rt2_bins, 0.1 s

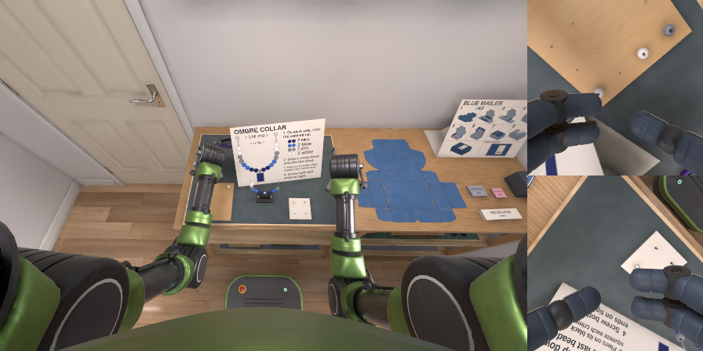R 480 -273 1028, -1 0 -100, -74 67 0, 20, tips 0 -19 129, 12 18 131, -12 18 131. L 568 224 949, 0 0 -100, 75 66 0, 20, tips 0 19 129, 12 -18 131, -12 -18 130. Base. Camera 100 1 1769, 50 1 -87, 1 -100 0

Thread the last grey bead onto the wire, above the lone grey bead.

0 128 128 128 128 128 128 214 128 128 128 128 128 128 128 128 128 130 142 117 128 128 128 214 128 128 128 128 128 128 128 128 128 128 128 128
